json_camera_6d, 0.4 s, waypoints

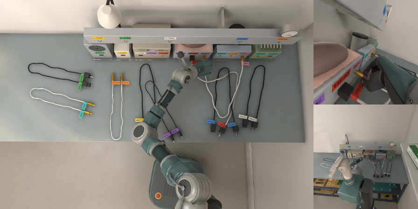R 252 -225 1276, 21 -32 92, 94 -20 -28, 4, tips 16 33 124, 16 61 125, 7 44 71, -10 40 63, -21 39 57. Base. Camera 2125, 0 -13 -99
{"arm": {"position": [0.252, -0.225, 1.276], "rotation": [-0.275, -0.927, -0.256, 0.938, -0.200, -0.284], "gripper": 0.004, "thumb": [0.016, 0.033, 0.124], "index": [0.016, 0.061, 0.125], "middle": [0.007, 0.044, 0.071], "ring": [-0.010, 0.040, 0.063], "little": [-0.021, 0.039, 0.057]}, "base": [0.000, 0.000, 0.000]}

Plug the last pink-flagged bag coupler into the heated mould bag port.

{"arm": {"position": [0.252, -0.224, 1.275], "rotation": [-0.277, -0.926, -0.256, 0.937, -0.202, -0.284], "gripper": 0.018, "thumb": [0.014, 0.021, 0.125], "index": [0.015, 0.067, 0.125], "middle": [0.007, 0.044, 0.074], "ring": [-0.010, 0.040, 0.065], "little": [-0.021, 0.039, 0.060]}, "base": [0.000, 0.000, -0.001]}
